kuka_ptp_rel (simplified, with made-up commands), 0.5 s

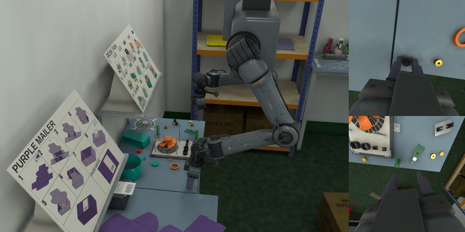R joints -32 5 -12 128 -25 -96 19, 226 -156 136, 0 0 -100, 32 -95 0, 54. L joints -39 11 -3 112 -9 -60 19, 225 259 19, 21 0 -98, 1 -100 0, 31. Torso joints 601. Base. Camera 101 1527 1134, 13 -85 -51, -99 -15 0

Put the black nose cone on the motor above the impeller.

L: PTP_REL {A1 0.09, A2 0.04, A3 -0.11, A4 -0.31, A5 0.15, A6 0.22, A7 -0.06}
L: GRIP(24.1)
